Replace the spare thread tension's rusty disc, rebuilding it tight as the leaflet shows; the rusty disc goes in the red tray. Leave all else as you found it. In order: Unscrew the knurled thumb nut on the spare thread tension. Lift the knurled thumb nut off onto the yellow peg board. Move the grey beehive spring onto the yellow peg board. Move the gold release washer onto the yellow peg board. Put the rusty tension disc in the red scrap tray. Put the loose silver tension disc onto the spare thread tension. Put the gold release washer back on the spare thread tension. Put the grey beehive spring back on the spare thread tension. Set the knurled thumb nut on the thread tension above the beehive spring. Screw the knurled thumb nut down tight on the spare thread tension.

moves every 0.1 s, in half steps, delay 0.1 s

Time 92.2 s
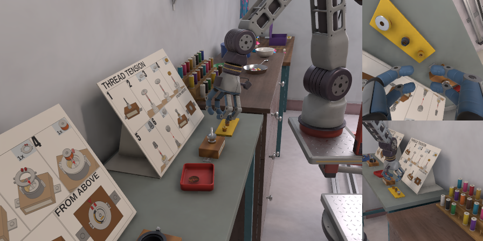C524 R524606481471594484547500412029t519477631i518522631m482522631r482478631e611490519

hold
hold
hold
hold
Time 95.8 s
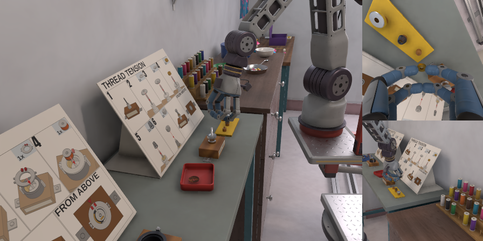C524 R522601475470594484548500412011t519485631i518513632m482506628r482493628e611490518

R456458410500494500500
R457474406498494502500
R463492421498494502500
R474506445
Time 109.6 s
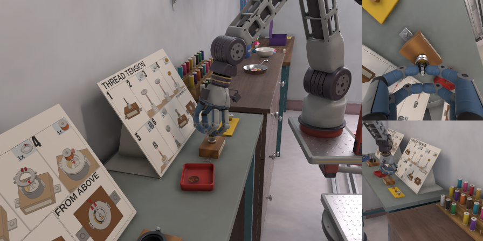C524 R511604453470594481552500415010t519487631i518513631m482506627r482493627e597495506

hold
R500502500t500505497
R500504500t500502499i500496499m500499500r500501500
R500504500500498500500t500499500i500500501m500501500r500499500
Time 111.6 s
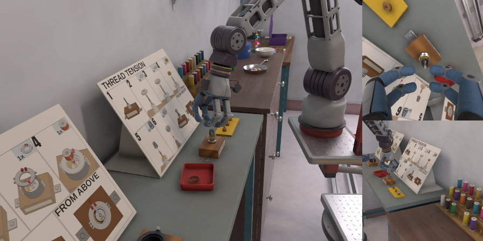C524 R513597458473595483550499413024t519480631i518520631m482520630r482480630e602493511

R534500589506518483500
R534506589506518481500
R534510589506520481500
R536514591508520483500
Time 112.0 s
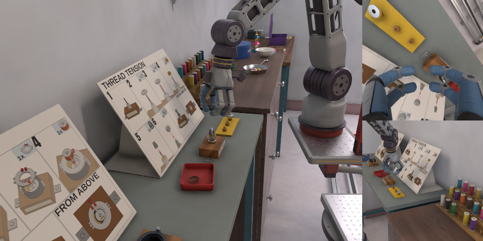C524 R521597477484598490538496407024t519480631i518520631m482520630r482480630e607491517

R536520589510518483500
R534524587510518483500
R529532578508516485500
R524538565507514489500
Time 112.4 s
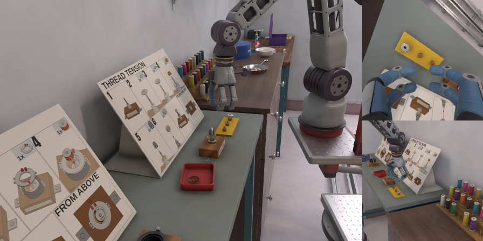C524 R528602496495600497524498403024t519480631i518520631m482520630r482480630e608490521

R517536542505510493500
R510526519
R501516506502500498500
hold
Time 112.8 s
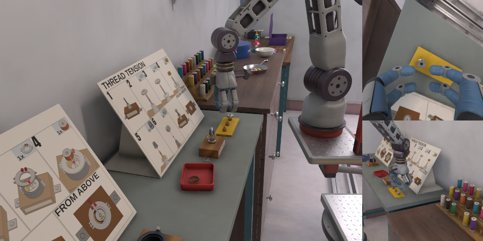C524 R532609504499600499518499402024t519480631i518520631m482520630r482480630e606491521

R500502500
hold
hold
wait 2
R500508500i500501500m500501500r500499500
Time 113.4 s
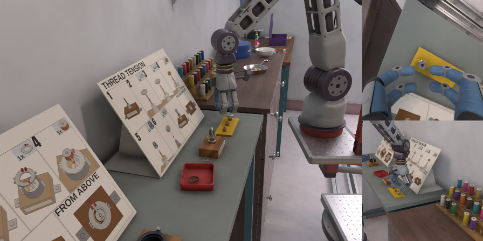C524 R532609504500600500518500402024t519480631i518520631m482520630r482480630e605491521

R500516500
R500524500500502500500
R500526500
R500524500
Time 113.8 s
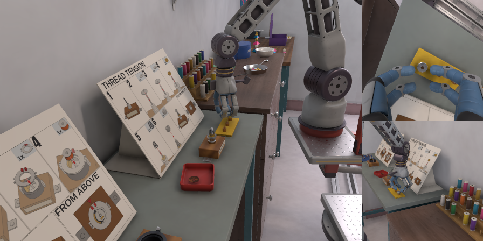C524 R531614504500600500518500402026t519479631i518521631m482521630r482479631e602492520

R500518500
R500510500
hold
hold
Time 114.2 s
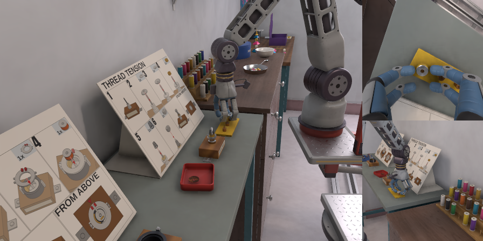C524 R531616504500600500518500402026t519479631i518521631m482521630r482479631e601492520

hold
Rt500504500i500496500m500497500r500503500
Rt500505500i500493500m500493500r500505500
Rt500505500i500495500m500495500r500505500
Rt500499500i500499500m500495500r500505500
Rm500495500r500505500
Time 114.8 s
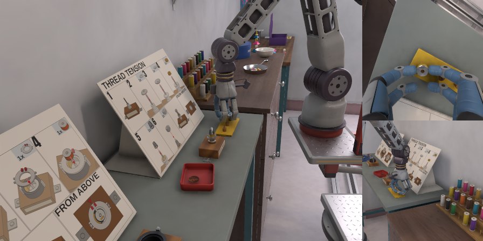C524 R531616504500600500518500402018t519483631i518518631m482516630r482484631e601492520

Ri500499499m500498500r500502500
Rt500503498i500494497m500497498r500503498
Rt500507496i500489494m500493495r500507495
Rt500509496i500487494m500490494r500510494
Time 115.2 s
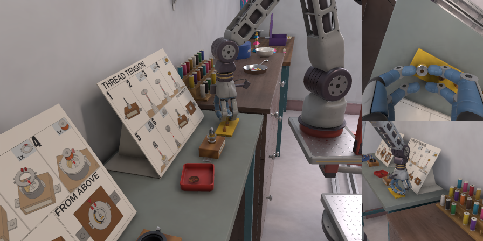C524 R531616504500600500518500402018t519482630i518516630m482512630r482488630e601492520

hold
Rt500509496i500487494m500494498r500506498
hold
R502500500
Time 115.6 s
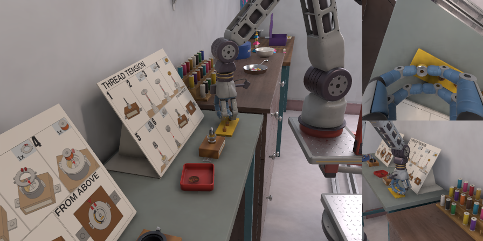C524 R531616504500600500518500402016t519483630i518515630m482506627r482493627e601492520

hold
hold
hold
hold
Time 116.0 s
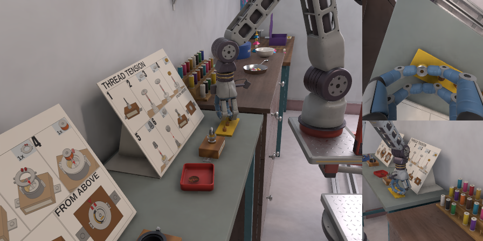C524 R532616504500600500518500402016t519483630i518515630m482506627r482493627e601492520

hold
R500496500
R500492500
R500486500
R498480498500498500500
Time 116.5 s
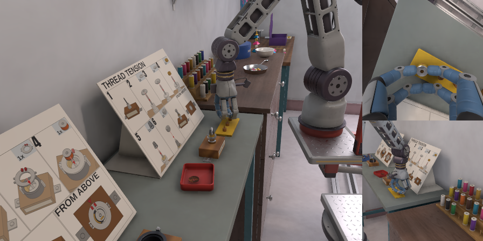C524 R532615504500600500518500402016t519483630i518515630m482506627r482493627e602492520

R495468487500490500500
R489456473500476500500
R480452445500456500500
R475458423500438498500
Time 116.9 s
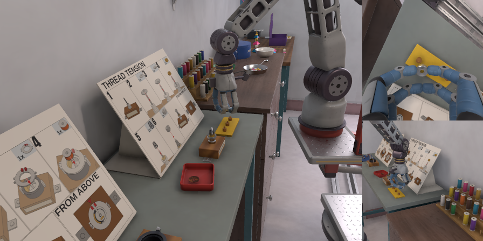C524 R529606498499600500535500406016t519483630i518515630m482506627r482493627e605491519

R474466412500430498500
R474472412500426500500
R474478412498426500500
R474482412498426500500
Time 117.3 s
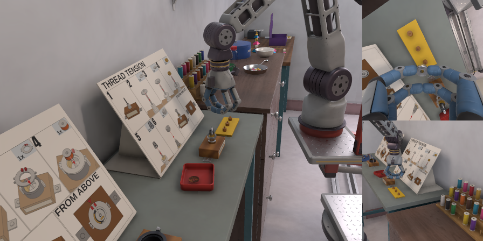C524 R524599479500600501579500438016t519483630i518515630m482506627r482493627e599493513

R476486415498426500500
R478490417498426500500
R479494419498428500500
R481498423498432500500
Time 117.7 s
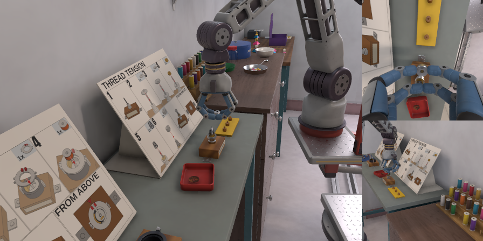C524 R519597461500600500599500489016t519483630i518515630m482506627r482493627e593497505

R483504438500444500500
R487512456500460500500
R493512477498478502500
R499508494
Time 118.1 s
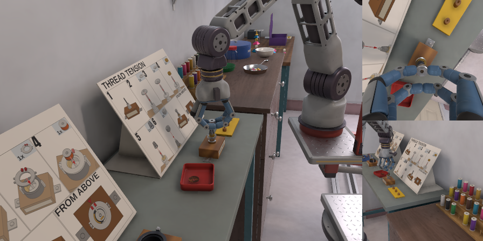C524 R516599451500600500598500520016t519483630i518515630m482506627r482493627e588500499

R500504500
hold
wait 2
R502502500
R502506500
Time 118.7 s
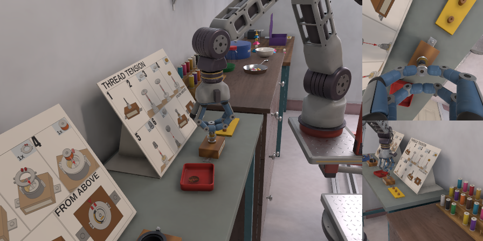C524 R516599451500600500598500521016t519483630i518515630m482506627r482493627e588500499

R500510500
R500512500
R500508500
R500504500
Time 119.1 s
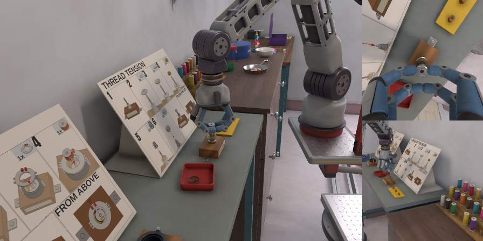C524 R516601451500600500598500520016t519484630i518516630m482506627r482493627e588501499

hold
hold
R500502500500508498500
R498502500500518498500
R494502499500534500500
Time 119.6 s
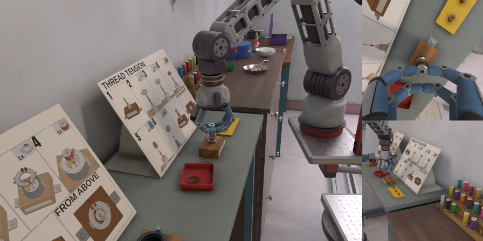C524 R516601451500600500599500516016t519484630i518516630m482506627r482493627e587501498

R492502499500552500500
R488502503500580500500
R483502504500606500500
R483502508500616500500
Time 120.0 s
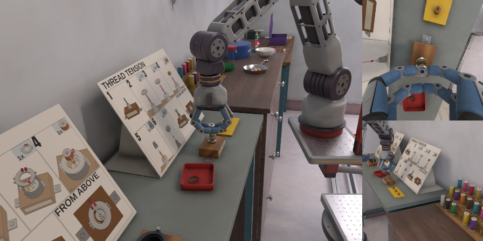C524 R514601451500600500595500470016t519484630i518516630m482506627r482493627e586502498

R486502512502618500500i501487494
R488502515502618500500
R492502517500618500500
R496502518500618500500
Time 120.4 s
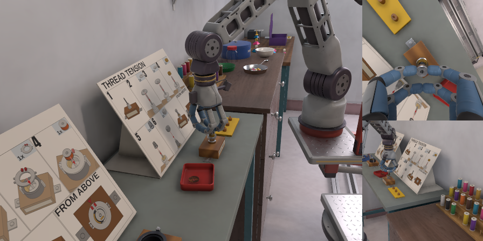C524 R511601454500600500538500407016t519484630i518516630m482506627r482493627e584502499

R500502518500618500500
R504502519500616500500
R508502517502616500500
R510502515502616500500
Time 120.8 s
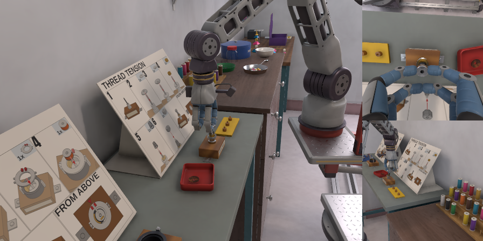C524 R511602458501600500453500412016t519484630i518516630m482506627r482493627e585501501

R514502514502618502500
R517502510500618502500
R517502506500616500500
R518502502500616500500
